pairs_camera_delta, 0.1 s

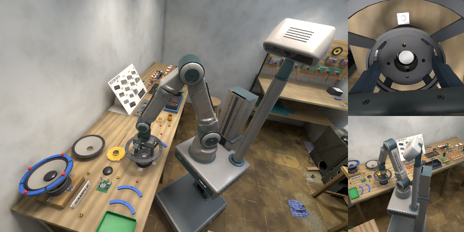R -173 212 945, -10 78 61, -97 -22 11, 81. Base. Camera 848, 10 -78 -62

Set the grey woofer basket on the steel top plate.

position x=-1 y=+4 z=+3 rotation rx=+0.0 ry=+0.1 rz=+0.1 grip=+9 | base forward=+0 left=+0 turn_left=+0.0
